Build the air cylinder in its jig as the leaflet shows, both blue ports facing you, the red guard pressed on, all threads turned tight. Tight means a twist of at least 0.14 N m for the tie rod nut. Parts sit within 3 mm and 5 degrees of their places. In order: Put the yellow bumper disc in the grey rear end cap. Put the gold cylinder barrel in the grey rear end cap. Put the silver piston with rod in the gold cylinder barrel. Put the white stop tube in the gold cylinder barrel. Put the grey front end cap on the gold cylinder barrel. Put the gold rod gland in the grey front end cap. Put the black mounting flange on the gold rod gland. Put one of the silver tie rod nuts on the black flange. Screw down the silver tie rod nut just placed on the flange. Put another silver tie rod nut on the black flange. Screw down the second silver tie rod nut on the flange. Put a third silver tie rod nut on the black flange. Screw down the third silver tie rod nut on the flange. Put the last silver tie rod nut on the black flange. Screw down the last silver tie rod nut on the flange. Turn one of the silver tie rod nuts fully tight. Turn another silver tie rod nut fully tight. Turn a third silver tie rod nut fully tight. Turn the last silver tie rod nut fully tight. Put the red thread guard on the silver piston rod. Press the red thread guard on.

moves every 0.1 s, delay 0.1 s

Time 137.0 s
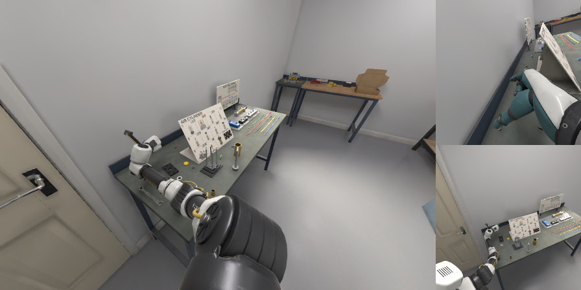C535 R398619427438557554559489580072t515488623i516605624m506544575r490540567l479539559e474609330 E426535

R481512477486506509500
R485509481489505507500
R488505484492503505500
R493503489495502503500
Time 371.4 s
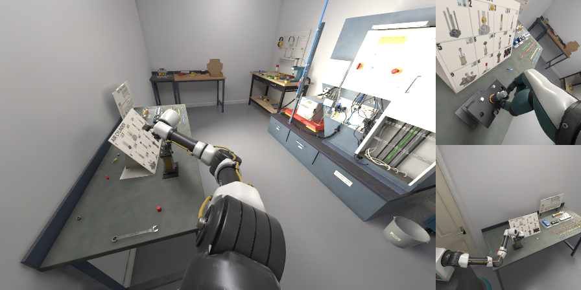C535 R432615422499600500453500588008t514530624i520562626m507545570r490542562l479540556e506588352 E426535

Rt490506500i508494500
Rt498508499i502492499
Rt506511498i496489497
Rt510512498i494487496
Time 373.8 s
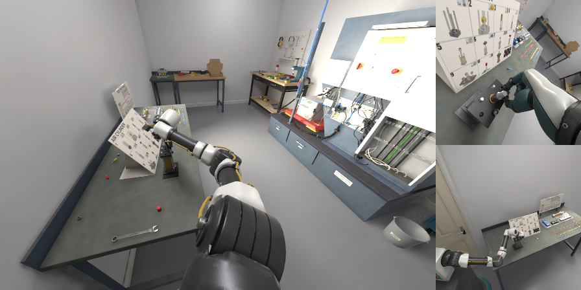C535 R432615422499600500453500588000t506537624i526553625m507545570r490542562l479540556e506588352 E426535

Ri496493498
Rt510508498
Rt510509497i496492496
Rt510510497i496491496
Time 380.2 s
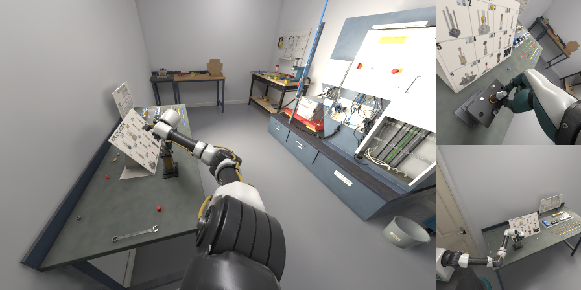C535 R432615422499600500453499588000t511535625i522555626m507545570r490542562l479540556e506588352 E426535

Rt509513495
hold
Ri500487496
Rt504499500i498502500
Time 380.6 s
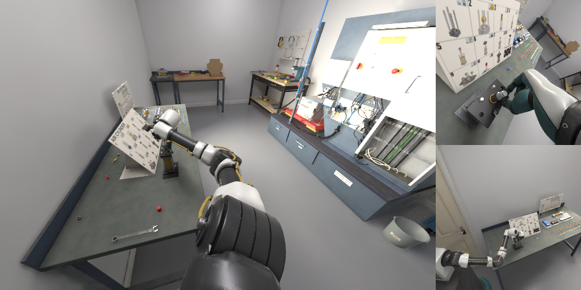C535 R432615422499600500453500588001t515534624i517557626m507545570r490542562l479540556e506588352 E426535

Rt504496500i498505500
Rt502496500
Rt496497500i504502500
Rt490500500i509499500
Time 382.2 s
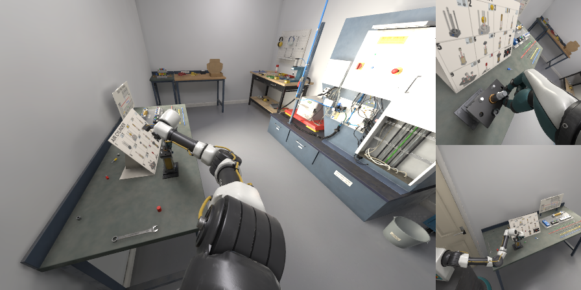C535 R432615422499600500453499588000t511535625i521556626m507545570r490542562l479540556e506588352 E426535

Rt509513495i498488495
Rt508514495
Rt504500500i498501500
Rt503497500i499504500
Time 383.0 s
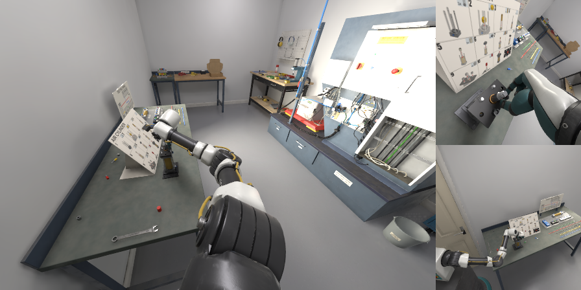C535 R432615422499600500453500588008t517530624i517562626m507545570r490542562l479540556e506588352 E426535

Rt488505500i510495500
Rt495507499i505493499
Rt503510499i498490498
Rt509512498i495488497
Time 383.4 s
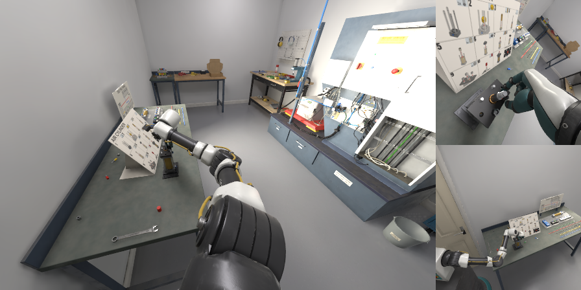C535 R432615422499600500453500588000t506537624i527554625m507545570r490542562l479540556e506588352 E426535

Rt511509499i495491498
hold
Rt510508498i496492497
Rt510509497i496491496
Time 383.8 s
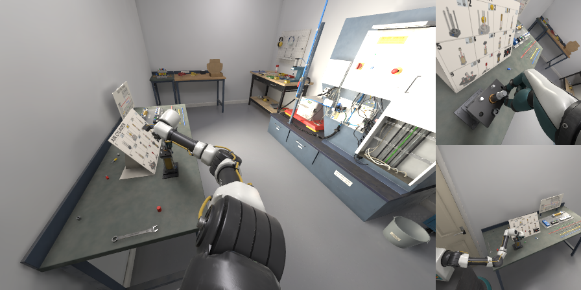C535 R432615422499600500453499588000t509537625i524554626m507545570r490542562l479540556e506588352 E426535

Rt510510496i496491495
Rt510511496i496490495
Rt510512495
Rt510513495i498489495
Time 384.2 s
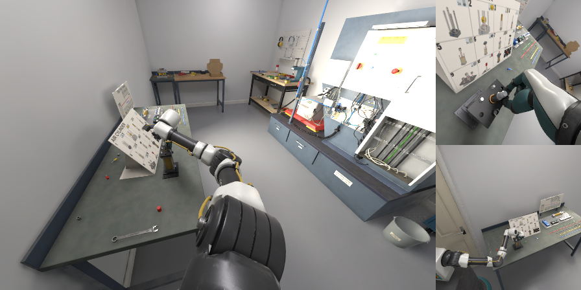C535 R432615422499600500453499588001t512534624i519556626m507545570r490542562l479540556e506588352 E426535

hold
Rt505501500i498501500
Rt503498500i498503500
Rt502496500i498504500
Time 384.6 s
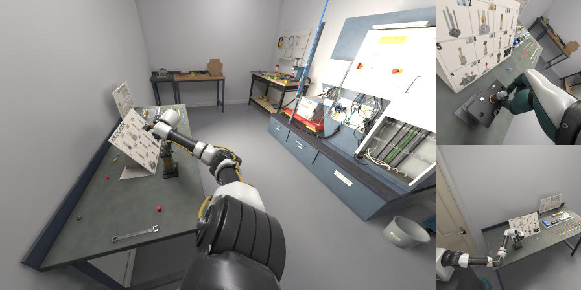C535 R432615422499600500453499588003t517534624i517558626m507545570r490542562l479540556e506588352 E426535

Rt500496500i500503500
Rt494498500i505502500
Rt489502500i510499500
Rt487505500i511495500
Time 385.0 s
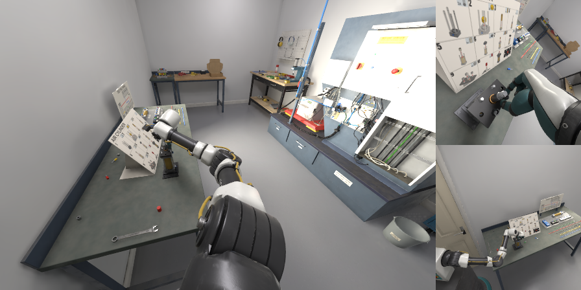C535 R432615422499600500453500588008t515530624i519562626m507545570r490542562l479540556e506588352 E426535

Rt492506500i507494500
Rt500508499i501492499
Rt507511498i495489497
Rt510512498i494487496
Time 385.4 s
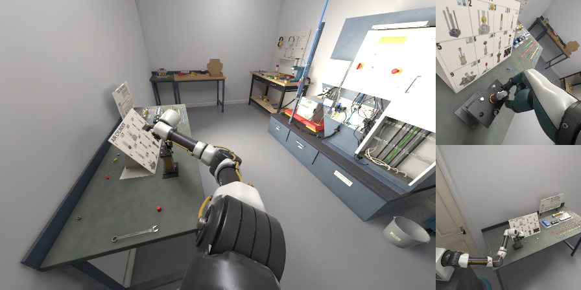C535 R432615422499600500453500588000t506537624i527554625m507545570r490542562l479540556e506588352 E426535

Rt511508499i496492498
Rt511508498i497493497
R500499499i497492496
Rt510510496i496491495
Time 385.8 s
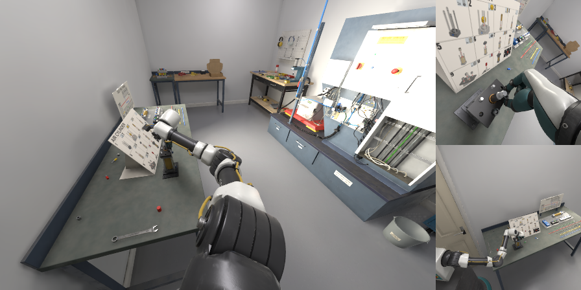C535 R432615422499600500453499588000t509536625i524554626m507545570r490542562l479540556e506588352 E426535

Rt510511496
Rt510512496i496490496
Ri497489496
Rt509514495
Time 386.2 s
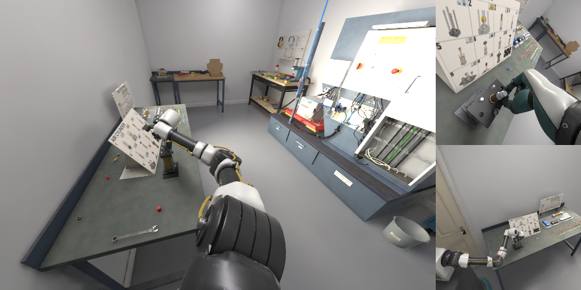C535 R432615422499600500453499588001t513534625i519556626m507545570r490542562l479540556e506588352 E426535

Ri499487495
Rt504499500i497501500
Rt504496500i498504500
Ri499505500
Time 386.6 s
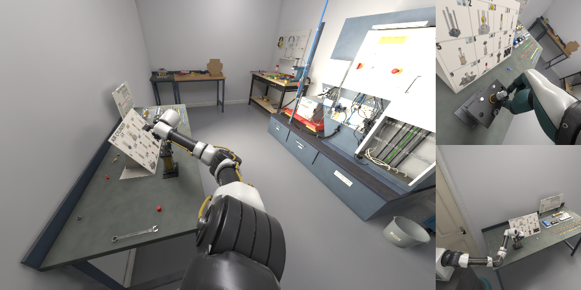C535 R432615422499600500453499588004t518533625i516559626m507545570r490542562l479540556e506588352 E426535

Rt497497499i503503499
Rt491500500i508500500
Rt487504500i511497500
Rt489506500i510495500
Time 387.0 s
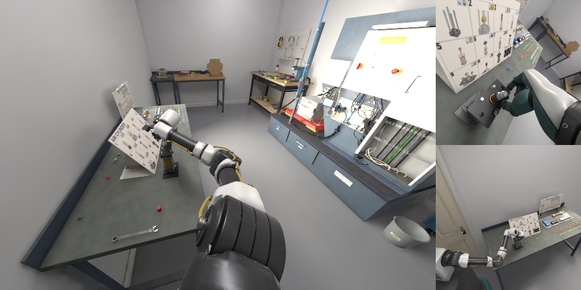C535 R432615422499600500453500588006t510531624i523560626m507545570r490542562l479540556e506588352 E426535

Rt496508499i504493499
Rt504510499i497490498
Rt509512498i493487496
Rt511508499i495491497
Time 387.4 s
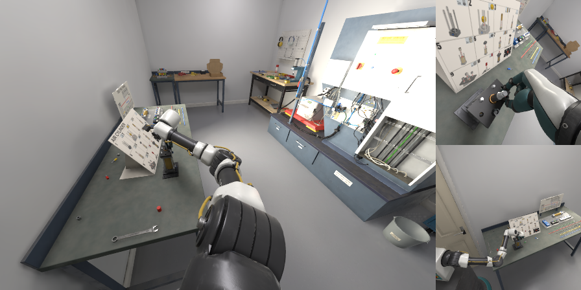C535 R432615422499600500453500588000t506538624i526553625m507545570r490542562l479540556e506588352 E426535

Rt511508498i497493497
Ri497492497
Rt510509497i496492496
Rt511510496i496491496
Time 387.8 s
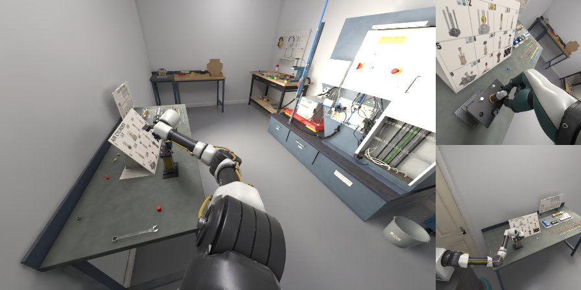C535 R432615422499600500453500588000t509536625i523554626m507545570r490542562l479540556e506588352 E426535

Rt510511496i496490496
Rt510513495
hold
hold
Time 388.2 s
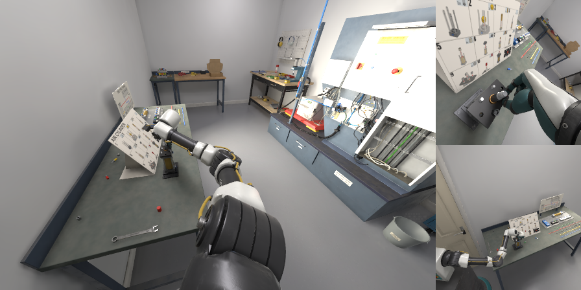C535 R432615422499600500453499588001t514534624i518557626m507545570r490542562l479540556e506588352 E426535

Rt504500500i498501500
Rt504497500i498503500
Rt504496500i498505500
Rt499497499i500503499
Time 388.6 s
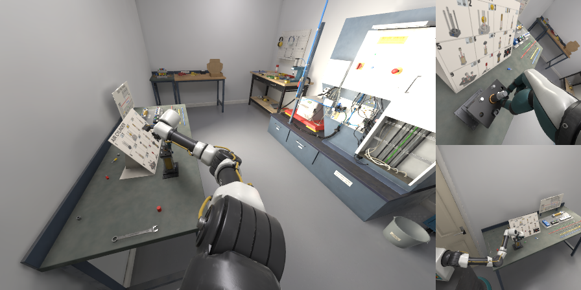C535 R432615422499600500453499588006t518532624i516560626m507545570r490542562l479540556e506588352 E426535

Rt493499500i506501500
Rt488502500i510498500
Rt488505500i511495500
Rt493507499i506494499
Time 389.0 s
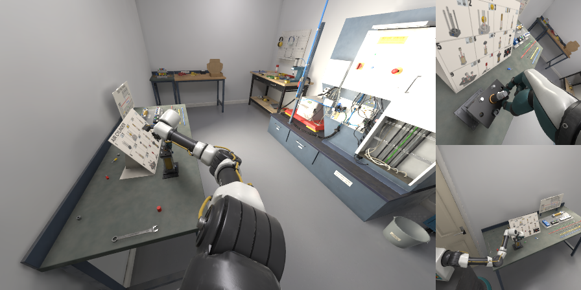C535 R432615422499600500453500588005t508532624i525559626m507545570r490542562l479540556e506588352 E426535

Rt501509499i499491498
Rt508512499i495488497
Rt510512498i494488496
Rt511508499i496493498
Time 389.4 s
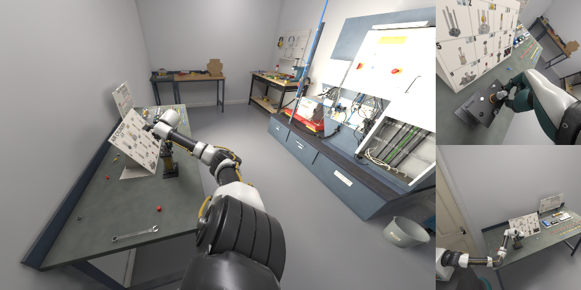C535 R432615422499600500453500588000t507538624i525552625m507545570r490542562l479540556e506588352 E426535

Rt511508498
Ri497492496
Rt510510496i496491495
Rt510511496i496490495
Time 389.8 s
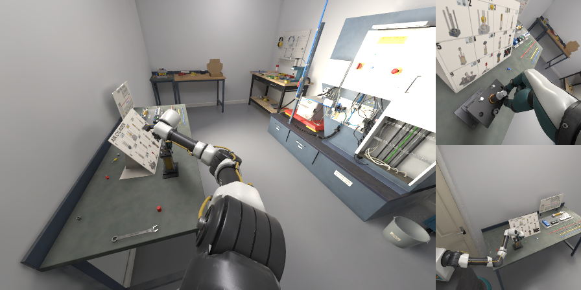C535 R432615422499600500453499588000t509536625i523554626m507545570r490542562l479540556e506588352 E426535

Rt510512495
Ri498489496
Rt509514495i499488496
hold
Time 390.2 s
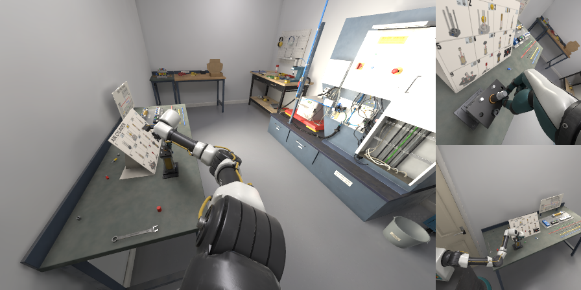C535 R432615422499600500453500588002t514534624i517557626m507545570r490542562l479540556e506588352 E426535

Rt504499500i498502500
Rt503496500i498505500
Rt501496500
Rt496497500i504503500
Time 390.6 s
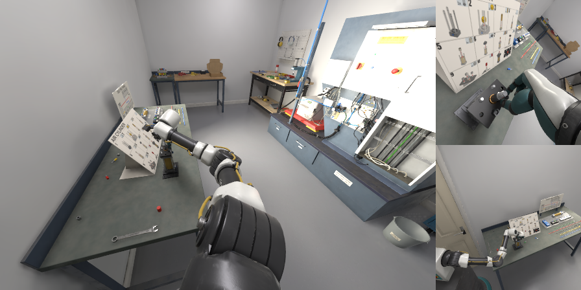C535 R432615422499600500453499588006t518531624i515561626m507545570r490542562l479540556e506588352 E426535

Rt490501500i509499500
Rt487504500i512496500
Rt490506499i508494499
Rt498508499i502492498
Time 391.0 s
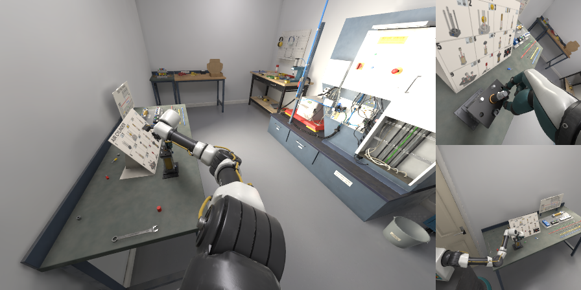C535 R432615422499600500453500588004t507533624i526559626m507545570r490542562l479540556e506588352 E426535

Rt506511498i496489497
Rt510512498i494488496
Rt511508499i496492498
Ri496493498
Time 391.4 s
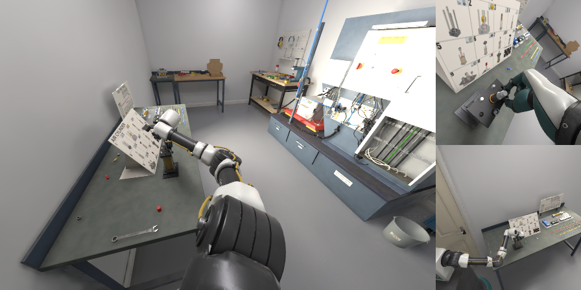C535 R432615422499600500453500588000t507537624i524553625m507545570r490542562l479540556e506588352 E426535

Rt511509498
Rt510510497i496492496
Rt510511496
Ri496490495
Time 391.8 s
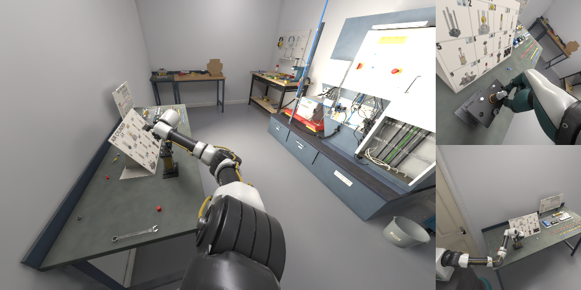C535 R432615422499600500453499588000t511535625i522555626m507545570r490542562l479540556e506588352 E426535

R500499498t510513495
hold
hold
Rt504500500i498501500
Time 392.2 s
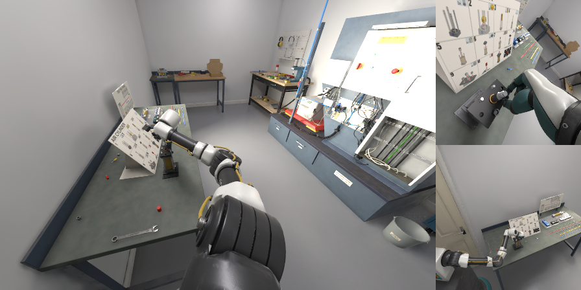C535 R432615422499600500453499588001t515534624i517557626m507545570r490542562l479540556e506588352 E426535

Rt504497500i498504500
Rt503496500i499504500
Rt498497500i501503500
Rt492499500i507501500
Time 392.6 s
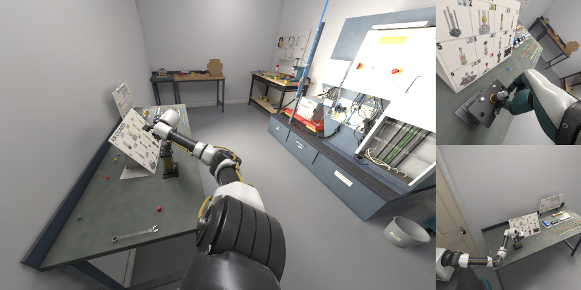C535 R432615422499600500453500588006t519531624i516561626m507545570r490542562l479540556e506588352 E426535

Rt488503500i511497500
Rt488505500i511495500
Rt495507499i505493499
Rt503509499i498490498
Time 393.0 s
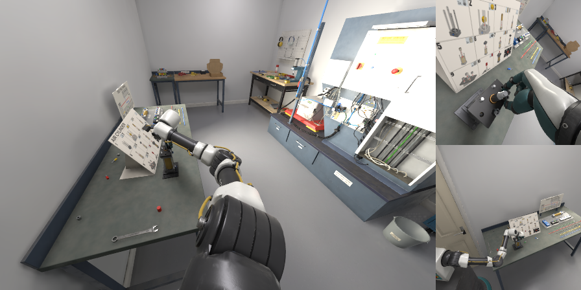C535 R432615422499600500453500588003t506534625i528558626m507545570r490542562l479540556e506588352 E426535

Rt509512498i494488497
Rt512509498
Ri496493497
hold
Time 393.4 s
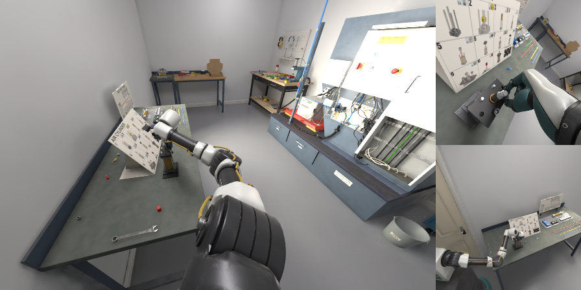C535 R432615422499600500453500588000t508537624i525553626m507545570r490542562l479540556e506588352 E426535

Rt510510497i496492496
Ri496491496
Rt510512496i496490496
Ri497489495
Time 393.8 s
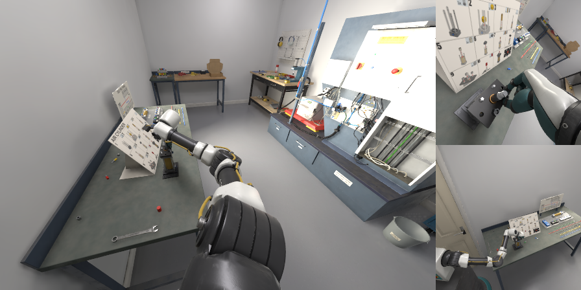C535 R432615422499600500453499588000t512535625i521556626m507545570r490542562l479540556e506588352 E426535

Rt509513495i498488495
Rt508514495
Rt504500499i498500500
Rt503498500i498503500
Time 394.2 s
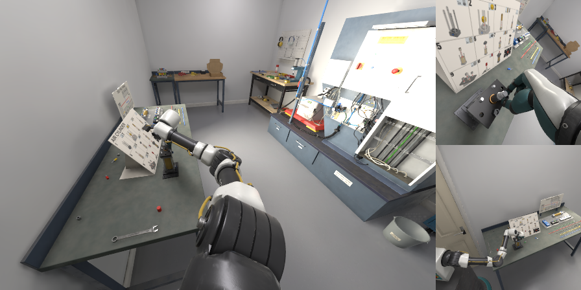C535 R432615422499600500453499588002t516534624i517557626m507545570r490542562l479540556e506588352 E426535

Rt503496500i498505500
Rt500497500i500503500
Rt494498500i505502500
Rt489502500i510498500
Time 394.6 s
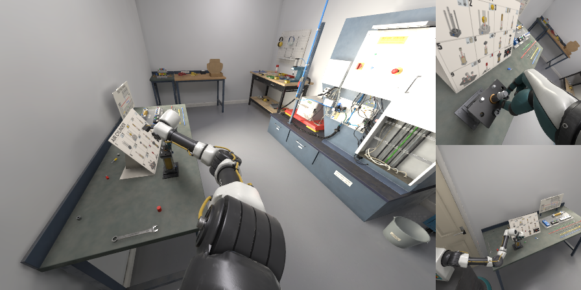C535 R432615422499600500453500588008t517530624i517561626m507545570r490542562l479540556e506588352 E426535

Rt487505500i511495500
Rt492507499i507494499
Rt500508499i501492498
Rt507511498i495489497
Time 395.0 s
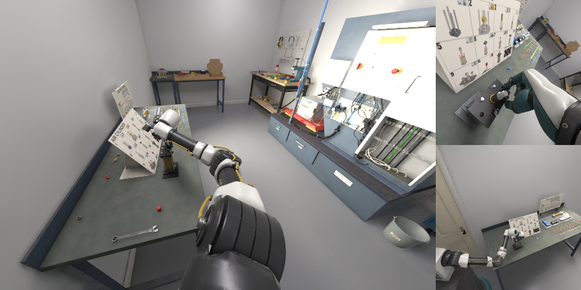C535 R432615422499600500453500588000t505535624i528556626m507545570r490542562l479540556e506588352 E426535

Rt510512498i494488497
Rt511508499i496493498
Rt511508498i497493497
R500499499i497492496
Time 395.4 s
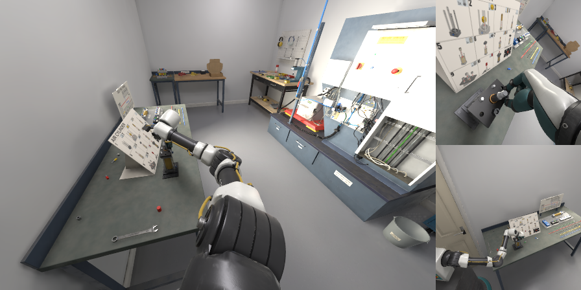C535 R432615422499600500453499588000t508536625i524553626m507545570r490542562l479540556e506588352 E426535

Rt510510497i496491496
Rt510511496i496491496
Rt510512496i496490496
Rt510513495i497489495
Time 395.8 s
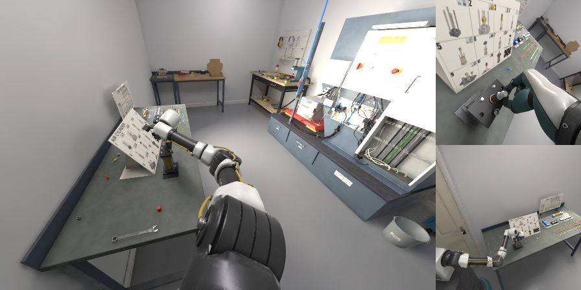C535 R432615422499600500453499588000t512535624i520556626m507545570r490542562l479540556e506588352 E426535

hold
hold
Rt504499500i499502500
Rt503496500i498505500
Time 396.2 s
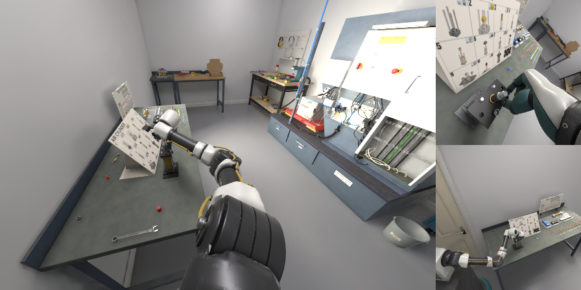C535 R432615422499600500453499588002t516534624i517557626m507545570r490542562l479540556e506588352 E426535

hold
Rt497497500i502503500
Rt491500500i508500500
Rt487504500i511496500
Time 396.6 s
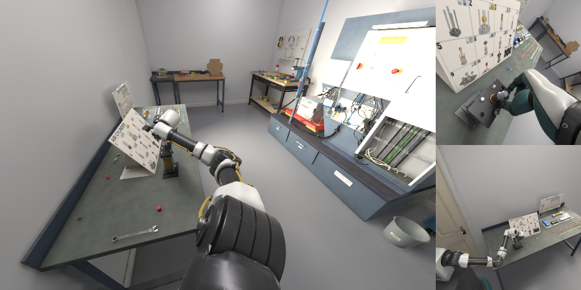C535 R432615422499600500453500588008t515530624i519562626m507545570r490542562l479540556e506588352 E426535

Rt489506500i510495500
Rt497508499i504493499
Rt505510499i498490498
Rt510512497i494487496
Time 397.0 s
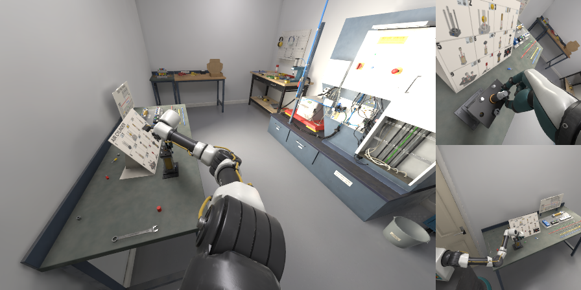C535 R432615422499600500453500588000t506537624i527554625m507545570r490542562l479540556e506588352 E426535

Rt511509498i495491497
hold
Rt510508498i496493497
Rt510510497i496492496
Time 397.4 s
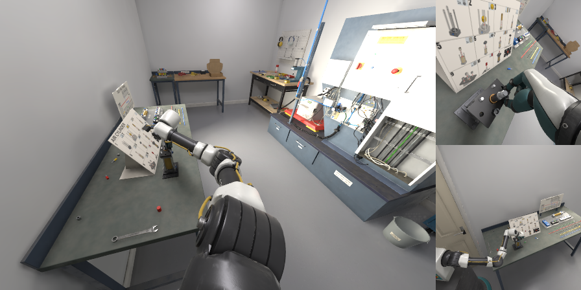C535 R432615422499600500453500588000t508536624i524553625m507545570r490542562l479540556e506588352 E426535

Rt511511496i496491496
Ri496490496
hold
Rt509513495i497489495
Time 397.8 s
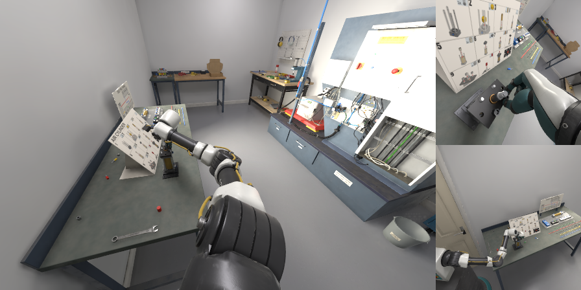C535 R432615422499600500453499588001t512534624i520556626m507545570r490542562l479540556e506588352 E426535

Rt508514495i499488495
Rt504500500i498501500
Rt503498500i499503500
Rt502496500i499505500
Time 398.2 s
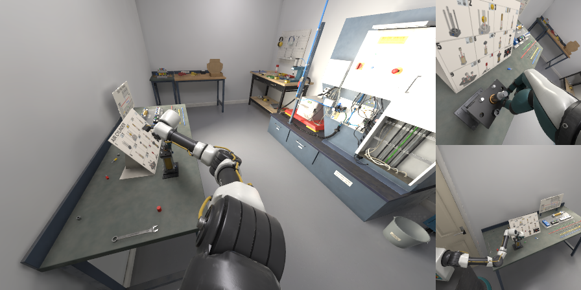C535 R432615422499600500453499588004t517533625i516559626m507545570r490542562l479540556e506588352 E426535

Rt499497499i501503499
Rt493498500i506501500
Rt488502500i510498500
Rt488505500i511495500
